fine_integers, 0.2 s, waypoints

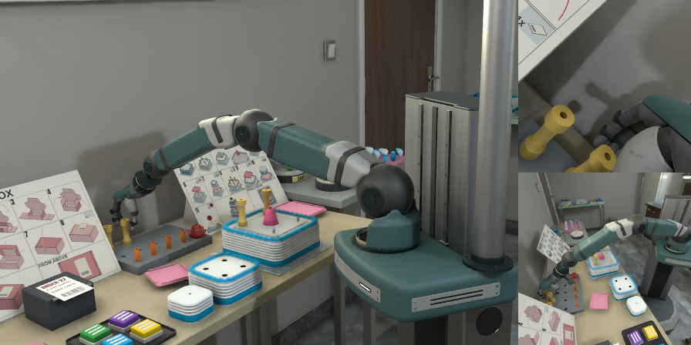R 546 -640 847, 8 -11 -99, 59 -80 14, 35, tips 15 22 124, 24 72 125, 6 72 125. Base. Camera 622 1074 1413, -26 -93 -25, -96 28 -5
54597,-63981,84727,28609,9388,598,3502,1474,2184,12445,2373,7210,12536,618,7162,12535,0,0,0

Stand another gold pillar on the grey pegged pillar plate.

54592,-63999,83145,28609,9388,570,2614,1474,2684,12445,2373,6710,12536,618,6662,12535,23,0,3
